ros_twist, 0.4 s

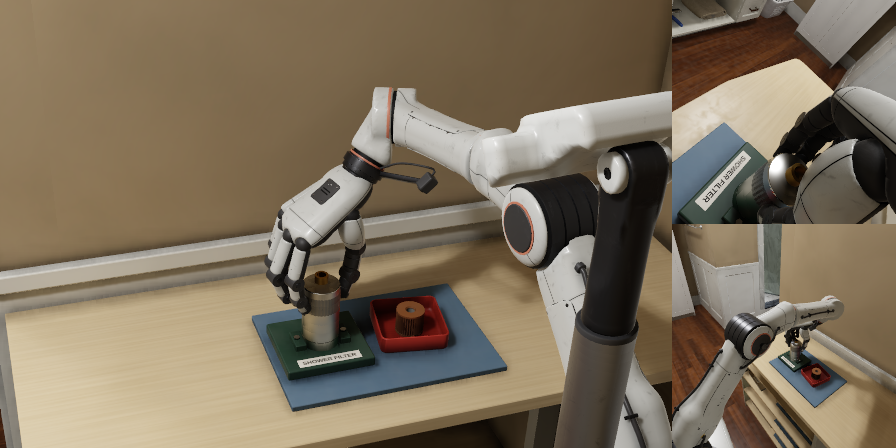R 623 260 119, -2 -1 -100, -33 94 0, 49, tips 21 32 176, 30 102 178, 5 102 177, -18 97 172, -39 100 156. Base. Camera -756 547 1095, 84 -18 -52, -20 -98 3

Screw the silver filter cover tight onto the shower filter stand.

twist: {linear: {x: -0.002, y: 0.005, z: -0.004}, angular: {x: -0.02, y: -0.01, z: -1.56}}
gripper: {position: 0.034}
thumb: {thumb_x: 0.002, thumb_y: 0.012, thumb_z: -0.006}
index: {index_x: 0.000, index_y: -0.009, index_z: -0.003}
middle: {middle_x: 0.002, middle_y: -0.007, middle_z: -0.002}
ring: {ring_x: 0.000, ring_y: 0.000, ring_z: 0.000}
little: {little_x: 0.000, little_y: 0.000, little_z: 0.000}
cmd_vel: {linear: {x: 0.000, y: 0.000}, angular: {z: 0.000}}
